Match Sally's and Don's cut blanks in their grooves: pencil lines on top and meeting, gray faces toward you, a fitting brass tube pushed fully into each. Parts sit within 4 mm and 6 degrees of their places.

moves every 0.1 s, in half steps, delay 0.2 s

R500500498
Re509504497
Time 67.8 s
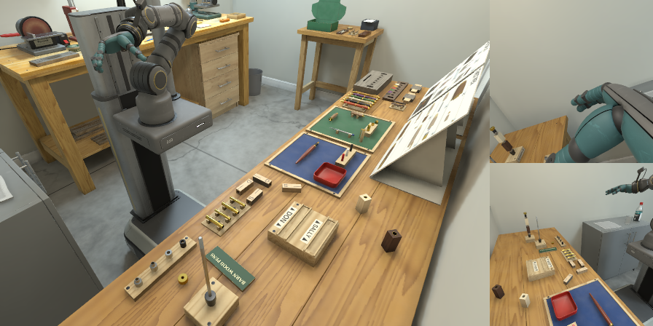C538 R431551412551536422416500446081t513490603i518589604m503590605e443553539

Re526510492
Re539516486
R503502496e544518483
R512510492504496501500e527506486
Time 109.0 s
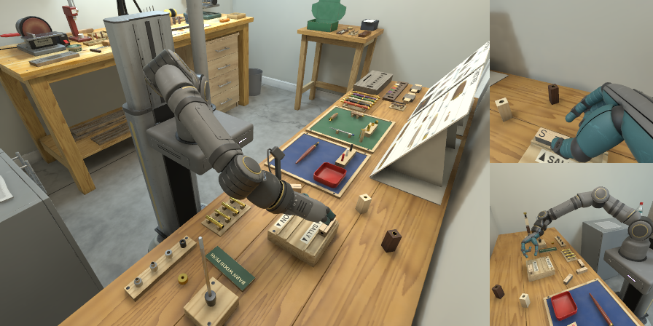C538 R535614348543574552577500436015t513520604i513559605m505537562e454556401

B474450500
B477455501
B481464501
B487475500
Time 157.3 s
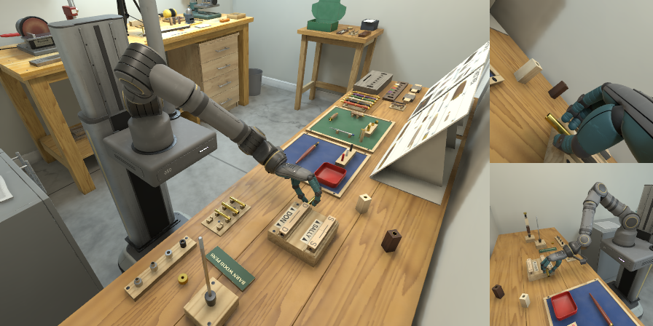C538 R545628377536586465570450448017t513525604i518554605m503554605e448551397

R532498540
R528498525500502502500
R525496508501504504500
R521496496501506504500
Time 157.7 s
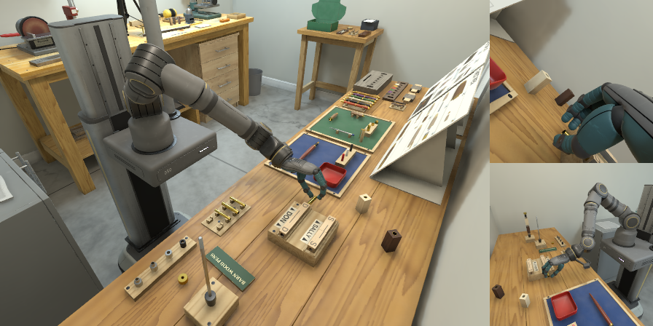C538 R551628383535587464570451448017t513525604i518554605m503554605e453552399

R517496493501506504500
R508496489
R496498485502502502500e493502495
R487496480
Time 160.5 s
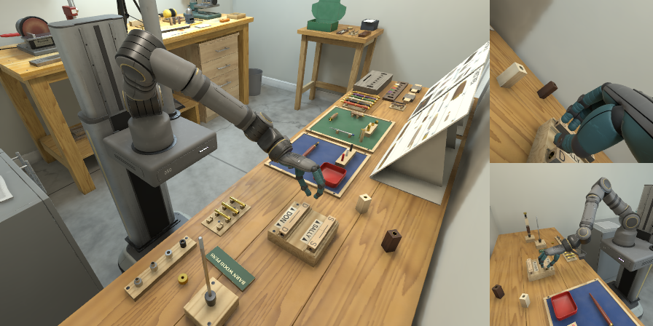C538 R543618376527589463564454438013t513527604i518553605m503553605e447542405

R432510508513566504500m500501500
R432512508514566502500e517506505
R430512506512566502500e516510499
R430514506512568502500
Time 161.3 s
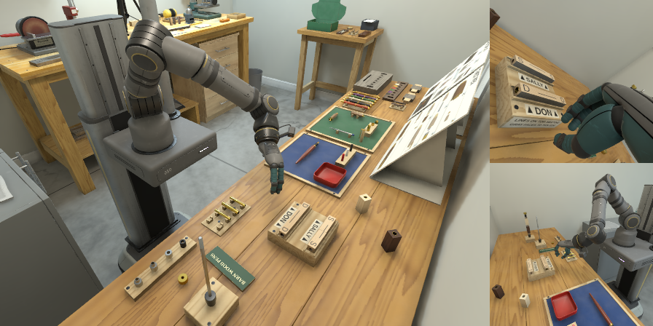C538 R517621380496595469496469405015t513526604i518553605m503553605e452542408

R430516506511566494500
R434518505509564493500
R438518504509560493500e495512481
R453526504507544495500e497516481
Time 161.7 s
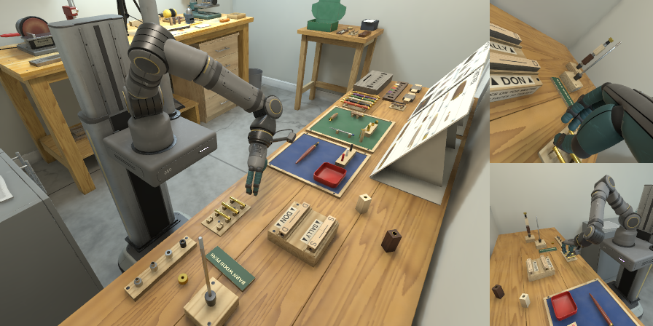C538 R505624381489597478458476412015t513526604i518553605m503553605e452544406

R469528503505528497500e501516484
R486522502
R494512499500506500500
hold
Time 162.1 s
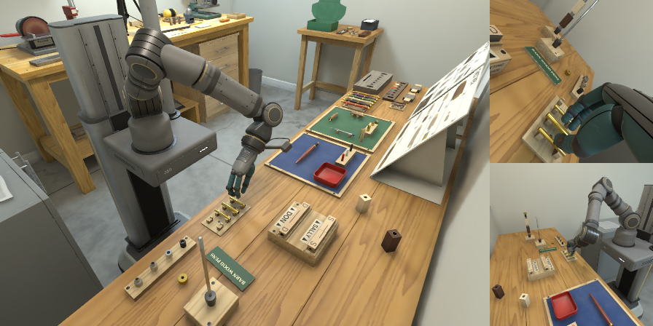C538 R498628382488598484441479422015t513526604i518553605m503553605e452546404

hold
hold
R500510500
R500522500
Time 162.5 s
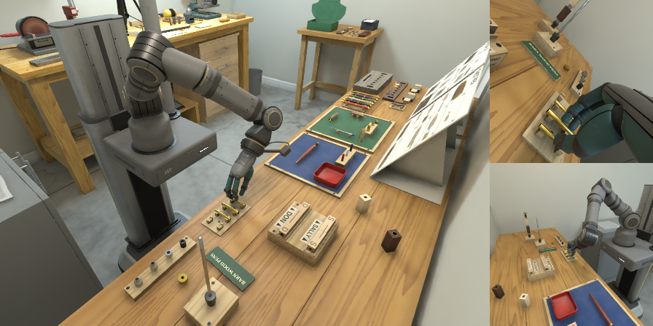C538 R498629382487598484440479423015t513526604i518553605m503553605e452546403

R500530500
R500528498
R500518498
hold
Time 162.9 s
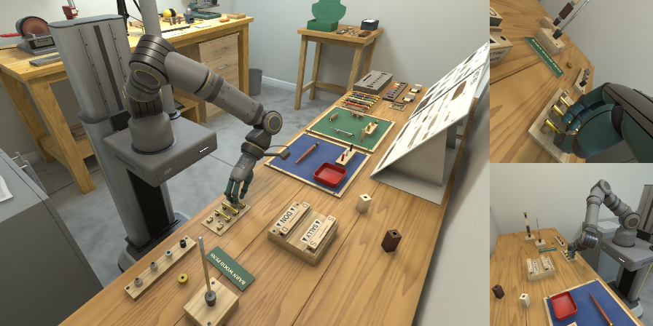C538 R498633382487598484440479423015t513526604i518553605m503553605e454549402

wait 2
Rt500501500i500499500m500497500
Rt500504500i500496500m500495500
Rm500495500
Ri500496500m500495500
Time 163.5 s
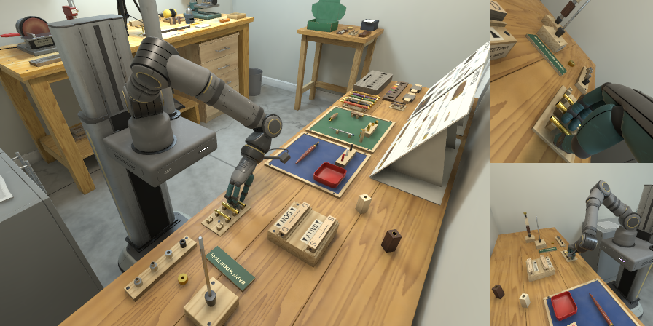C538 R498634382487598484440479423012t513527604i518552605m503551605e454549402

Rt500503500i500496500m500495500
Ri500496501m500499500
Rt500503500i500496500
Rt500498500i500495500
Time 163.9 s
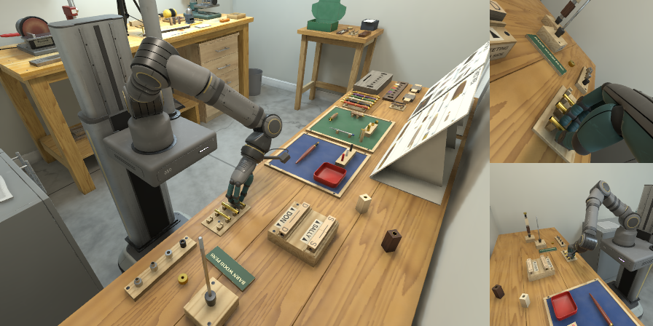C538 R498634382487598484440479423005t513530604i518548606m503547606e454549402

Rt500503499i499497498m500496498
Rm500496499
hold
hold
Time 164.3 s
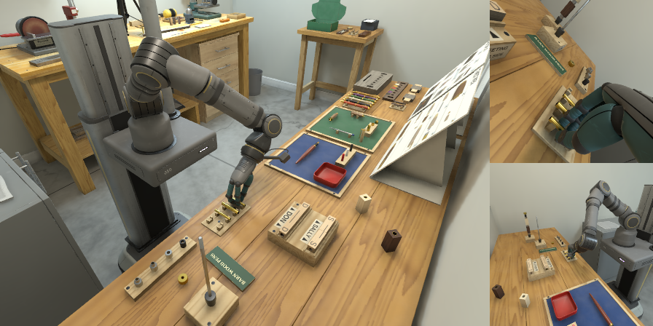C538 R498634382487598483440479423004t513530604i518546606m503547605e454549402

hold
Rm500498499
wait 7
R502482500498498500500
R506464499496494497500
R525454498485484491500
R541456495474472485500
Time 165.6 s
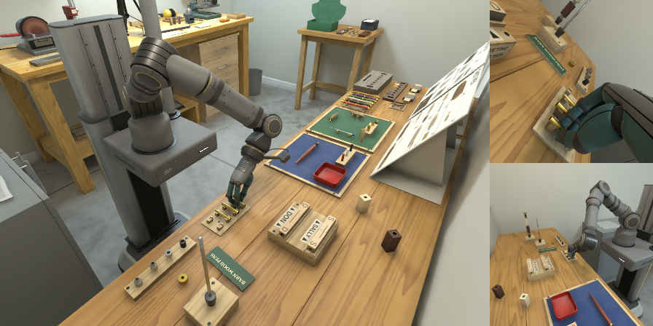C538 R498633382488598483440479423002t513531604i517546605m503546606e453548403

R560462492467460482500
R571464490463454481500
R579470489464450486500e513496517
R583474488465446492500e518504511
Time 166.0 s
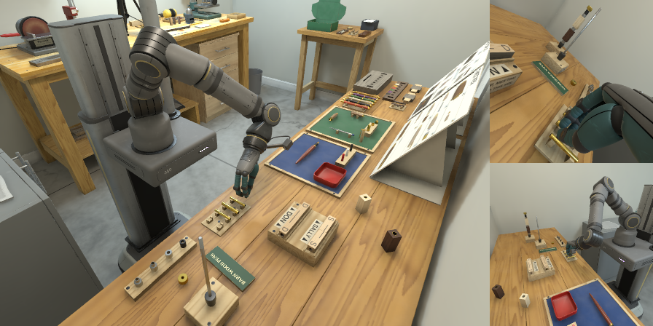C538 R508625380502593465455469416000t513533603i517544604m503545605e454544408

R590480485470442499500e519508505
R594484484474440508500e520510503
R596490482479440517500
R597494480484440524500
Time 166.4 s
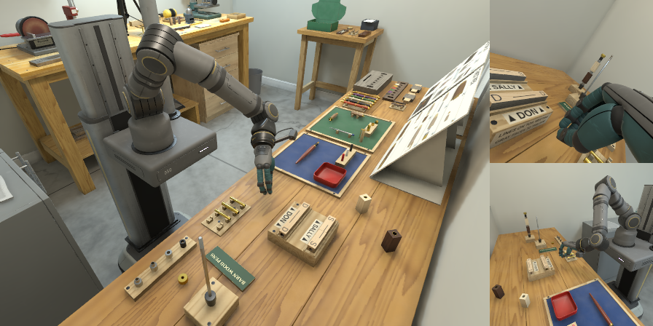C538 R524620377518585451483454413000t513533603i517544604m503545605e457545409

R597498480489440527500
R595502480493440527500
R595510480493440527500
R595518480494438523500
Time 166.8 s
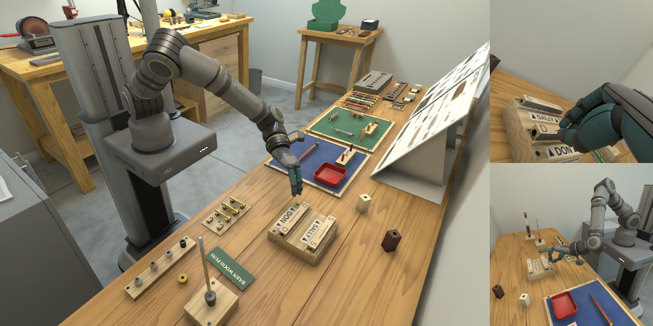C538 R539620374522584451517447417000t513533603i517544604m503545605e460547409

R589526479493440517500
R577530479494446511500
R553534477497462508500e509540473
R531534475499478504500
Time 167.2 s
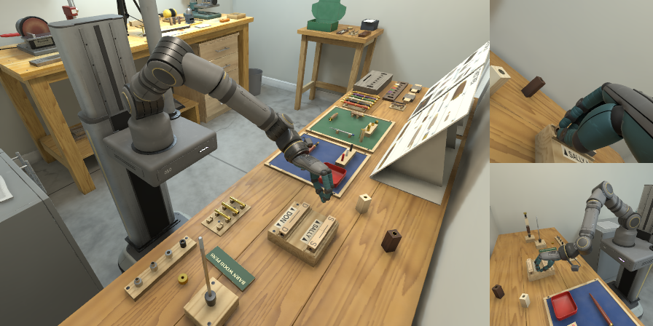C538 R557624371528586457554449433000t513533603i517544604m503545605e462552406

R514524480500490502500
R504512489
hold
hold
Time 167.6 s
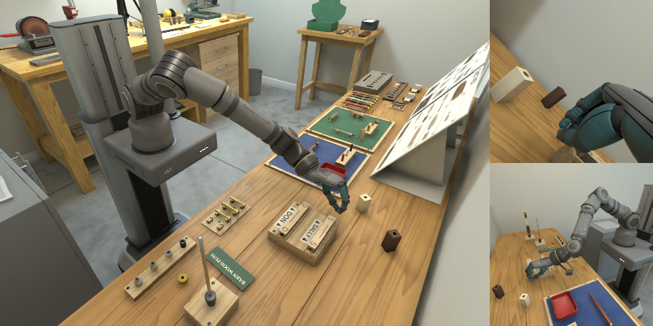C538 R561628368530586460562450439000t513533603i517544604m503545605e463557403

hold
hold
hold
R498498500
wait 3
R498482500t500495501i501506501m500506500
R494464499500502500500t500493501i501508501m500508500
R477454504504516501500
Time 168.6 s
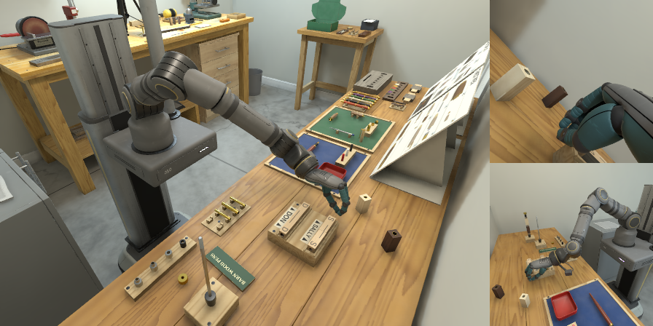C538 R561628368530586460562450440000t513533603i517545604m503545605e463557403

R454456510508532503500
R431468514510546504500
R416478518511556506500
R409488521513560504500
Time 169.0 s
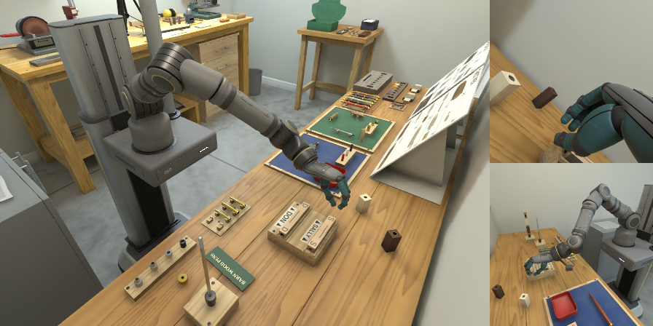C538 R556621369525588459555452432013t513526604i518552605m503553605e461550407

R407494520513562504500
R407498520513564504500e494486511
R407500518514564502500e493492505
R406504518514564500500
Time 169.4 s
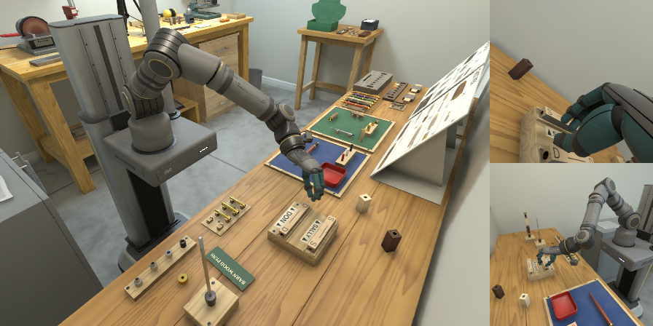C538 R540619372509591460528459413014t513526604i518552605m503553605e459545410

R406506518514564498500
R406510518514564498500
R406512516515564496500
R406516516513562494500
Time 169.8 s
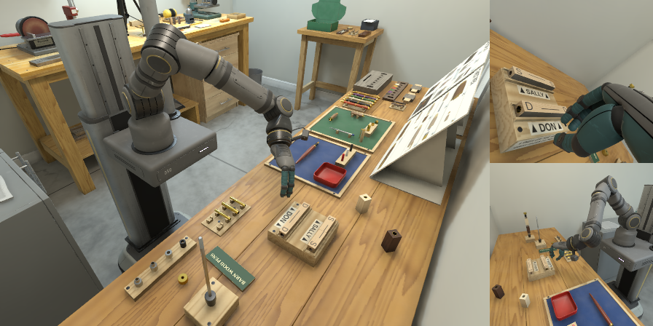C538 R522620377494595468489467406014t513526604i518552605m503553605e457544411

R406520516511562494500
R412522515511558494500
R423526513509552493500
R444528509507538495500
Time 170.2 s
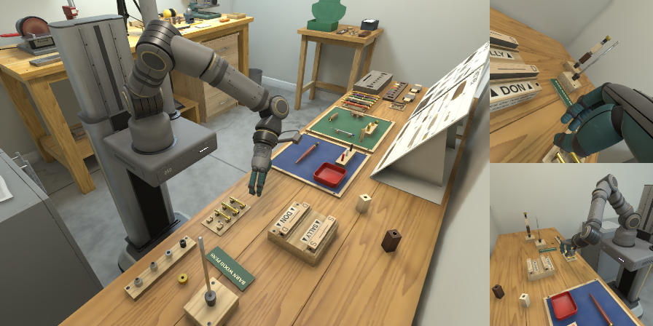C538 R507623380489597477459474413014t513526604i518552605m503553605e454542410

R464530506504524499500
R484522501
R494512499
hold
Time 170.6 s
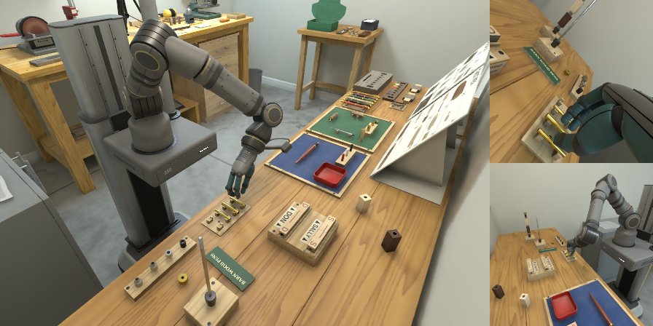C538 R498628382487598483440479423014t513526604i518552605m503553605e454543409

hold
hold
R500512500
R500524500500500498500
R500532500
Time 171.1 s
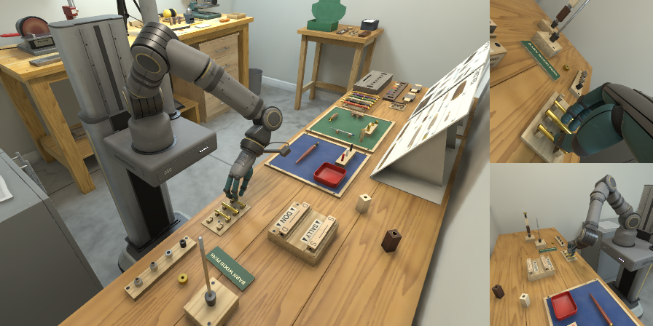C538 R498629382487598484440479423014t513526604i518552605m503553605e454543408

R500528500
R500520500
hold
hold
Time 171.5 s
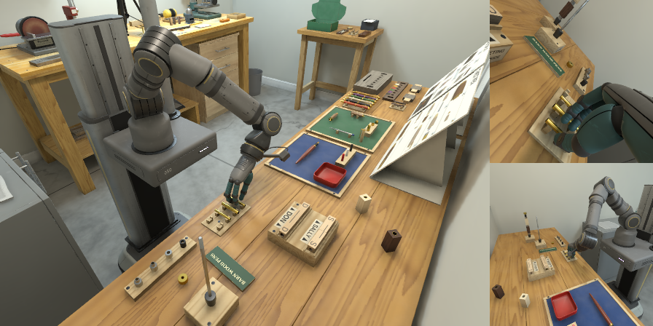C538 R498634382487598484439479423014t513526604i518552605m503553605e456546407

hold
Rt500503500i500498500m500498500
Rt500505500i500495500m500495500
hold
Rt500504500i500495500m500495500
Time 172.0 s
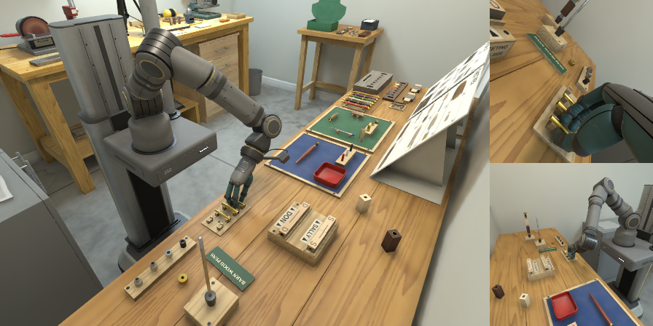C538 R498635382488598484439479423010t513528604i518551605m503551605e456546407

Rt500504500i500495500m500495500
Rt500499500i500498500m500495500
Rt500503499i499498499m500499499
Rt500505498i499498499
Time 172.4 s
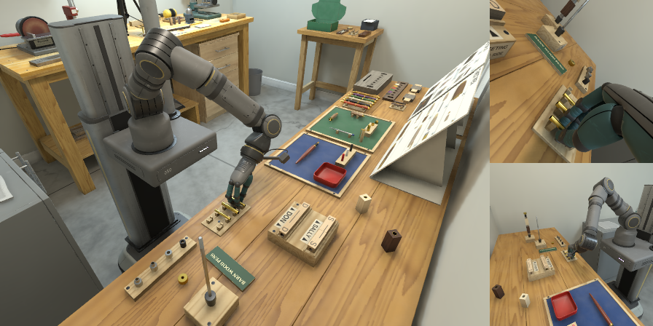C538 R498635382488598484439479423004t513530605i518547606m503546606e456546407

hold
hold
hold
hold
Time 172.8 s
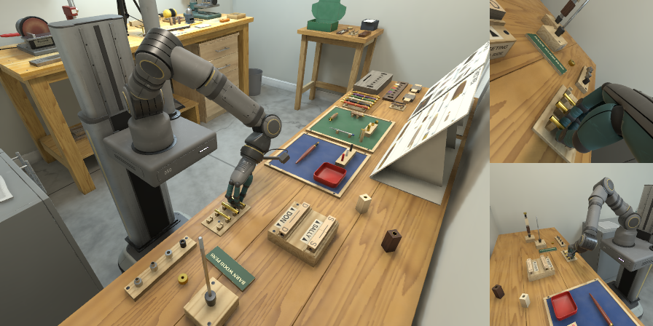C538 R498635382488598484439479423004t513531604i517547606m503547605e456546407

hold
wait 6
R500488498
R500478498
R500472498e487490502
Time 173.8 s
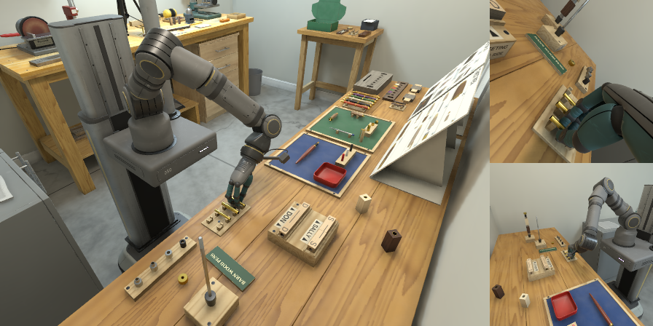C538 R498634382488598484439479423004t513531604i517547606m503547605e456546407

R500474500
R498482500
hold
hold
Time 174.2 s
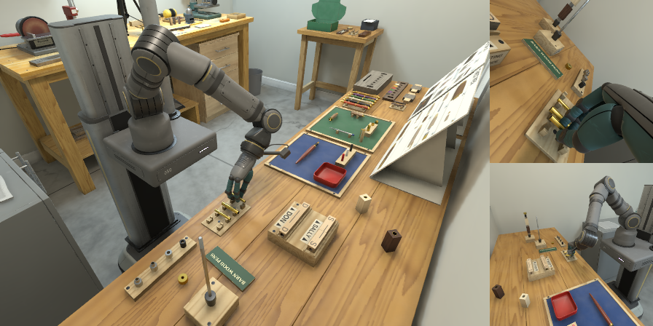C538 R498630382488598484439480423004t513531604i517547606m503547605e454544408

hold
R513492496498492502500
R529484495497482504500
R552474491495466505500
R569466488491454507500
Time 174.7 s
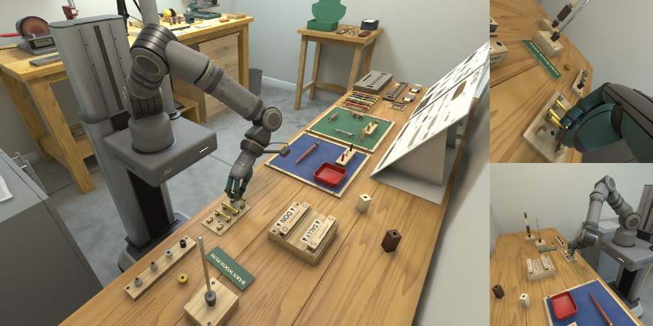C538 R499629382488598483441479422004t513531604i517547606m503547605e454544408

R584464486489442506500
R594466484487436506500
R598474485487434506500
R598480485485432504500
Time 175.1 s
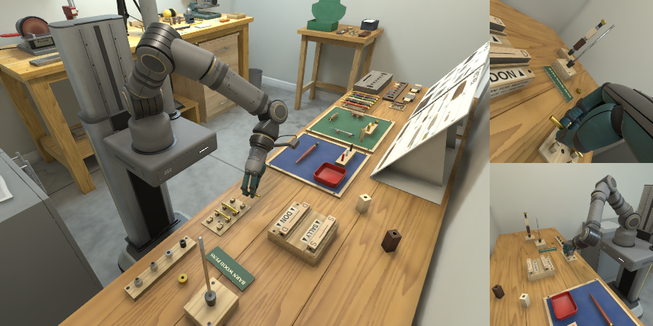C538 R511624379490596475466473410004t513531604i517547606m503547605e457543410

R598486485486432502500
R598492483486432500500
R598498483486432500500
R599506481484432497500e507520481
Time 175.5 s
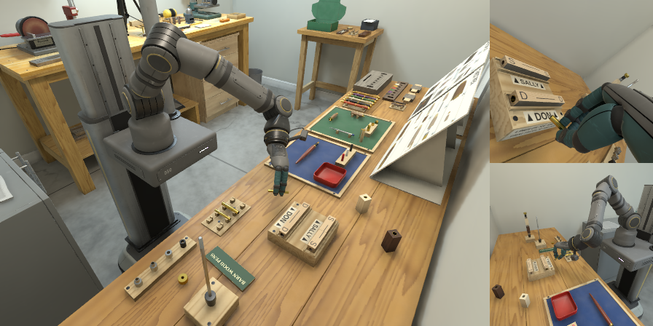C538 R529620376499593464505464407004t513531604i517547606m503547605e459544411

R598512483485432495500
R597520480487432494500
R589528481489436492500
R578534481491442492500
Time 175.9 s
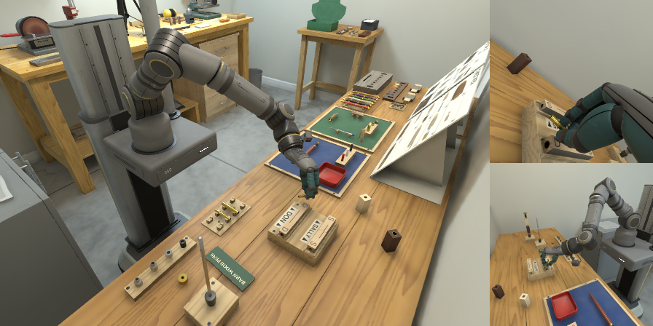C538 R549621372518589459544455422004t513531604i517547606m503547605e461548408

R554538479493458495500
R532538477497474495500
R513528482
hold
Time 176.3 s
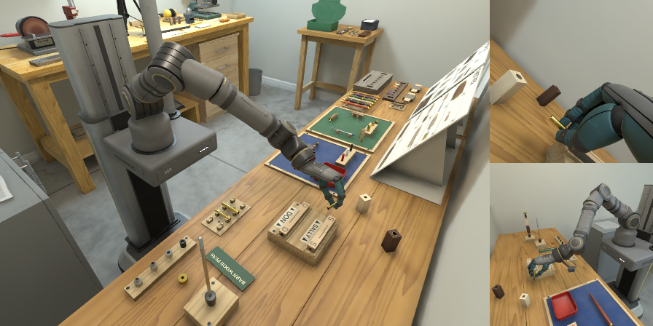C538 R560627369532587461562450439004t513531604i517547606m503547605e463555404

hold
R500500500500500500500
hold
hold
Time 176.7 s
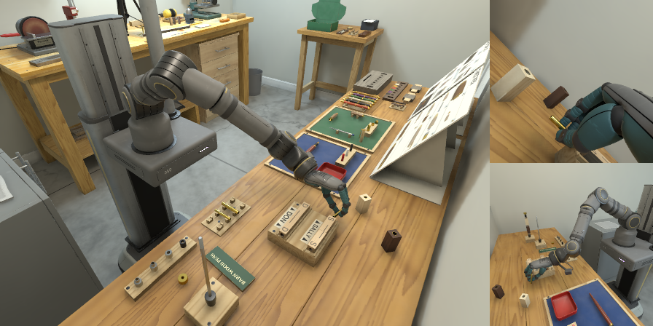C538 R561629368533586462562450440004t513531604i517547606m503547605e463557403

R495500493
R490500488500502500500
R490500488
R493498491
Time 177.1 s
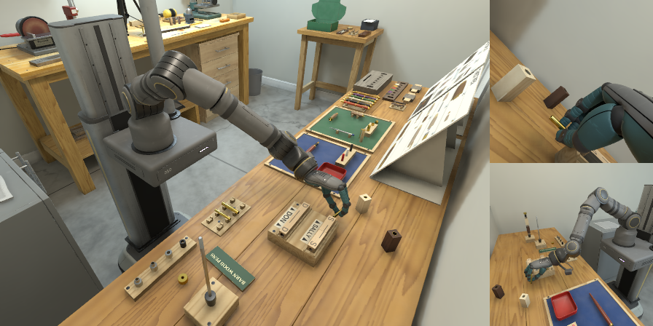C538 R561629367533586462562450440004t513531604i517547606m503547605e463556403

R499500494
hold
R499500496500496500500
R496498497502490498500
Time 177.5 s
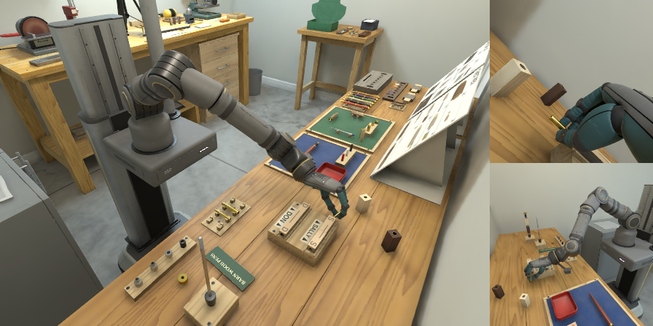C538 R560629366532586461562450440004t513531604i517547606m503547605e462556402

R492496497505486497500
R492496497505482495500
R490498496507480495500
R489498494507480495500
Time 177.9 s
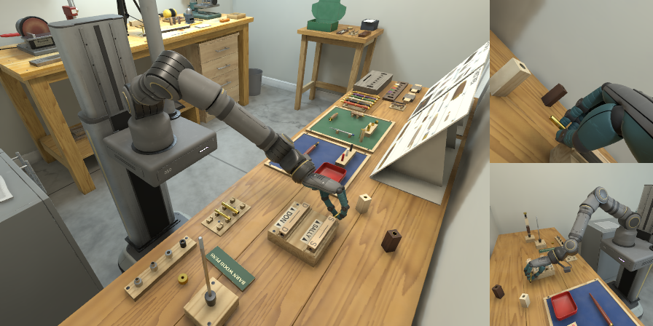C538 R559629365536586465565450443004t513531604i517547606m503547605e460556401

R487498492
R488498490
hold
hold
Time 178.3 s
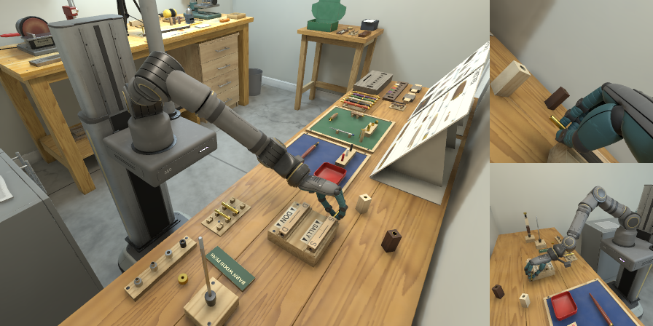C538 R558629365541587472569450448004t513531604i517547606m503548605e455555398

hold
Rt500502500i500499500m500499500
Rt500499500i500499500m499500500
Ri500501500m500501500
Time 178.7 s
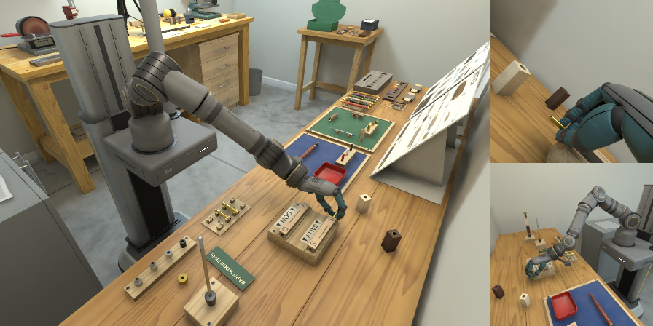C538 R558629365541587472569450448004t513531604i518547606m503548606e455555398

Rt500498500i500502500m500502500
Rt500498500i500503500m500503500
Rt500497500i500503500m500504500
Rt500496500i500506500m499507500
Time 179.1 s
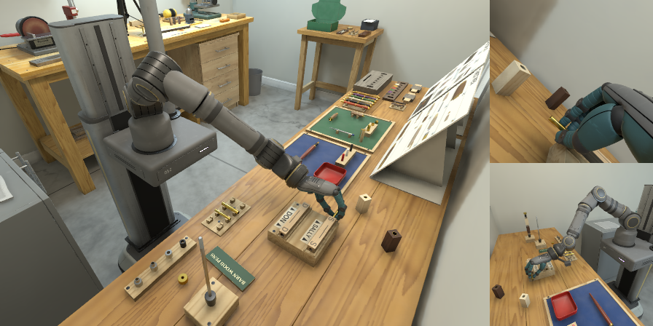C538 R557629365541587472569450448008t513529604i518549606m504549605e455555398

Rm499508500
Rm499508501
Ri500501499m500501500
Rt500499500
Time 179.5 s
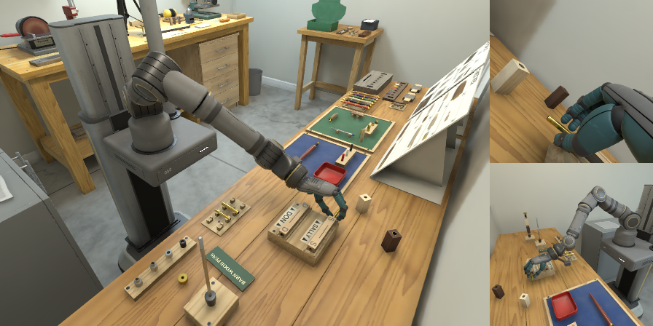C538 R557629364541587471569450448018t512525604i518555606m503556605e455555398

hold
Rm500499500
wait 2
R512500514
R523500528e515506507
R530500540
